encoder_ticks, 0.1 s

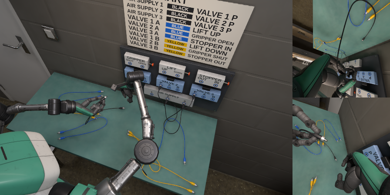R joints 115 33 -85 65 105 -85 -16, 610 -144 213, -21 -15 -97, 59 77 -25, 13, tips 18 27 107, 17 67 108, 6 44 74, -10 40 66, -21 39 60. L joints 94 43 -67 124 62 -54 -102, 529 -39 269, 89 -46 3, 25 53 81, 3, tips 15 -37 124, 24 -53 126, 7 -57 125, -10 -43 56, -22 -42 51. Torso joints 182. Base. Camera 37 -458 1104, 56 20 -80, 33 -94 -1
3351,2419,1086,2788,3245,1078,1870,13,18,27,107,17,67,108,6,44,74,-10,40,66,-21,39,60,3115,2533,1287,3464,2748,1430,891,3,15,-37,124,24,-53,126,7,-57,125,-10,-43,56,-22,-42,51,182,0,0,2048

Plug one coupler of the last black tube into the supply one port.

3315,2453,1068,2879,3173,1192,1999,13,17,27,106,17,66,107,6,44,75,-10,40,66,-21,39,60,3116,2531,1286,3465,2744,1427,897,0,16,-47,120,22,-48,124,5,-51,123,-10,-43,56,-21,-42,51,182,0,0,2048
